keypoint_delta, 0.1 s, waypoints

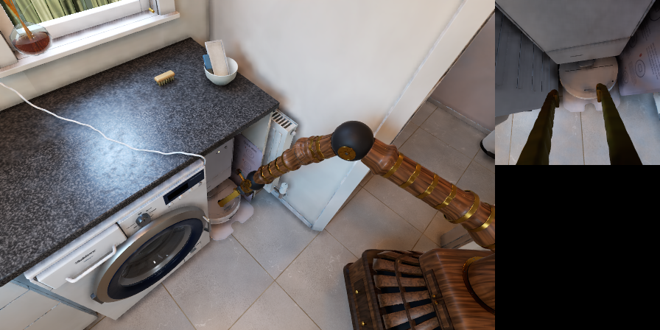R 16 1395 779, -38 90 20, 68 12 73, 104. Camera 1712, 7 81 59, 100 -9 0

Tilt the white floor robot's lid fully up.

R490552513498501516502491513
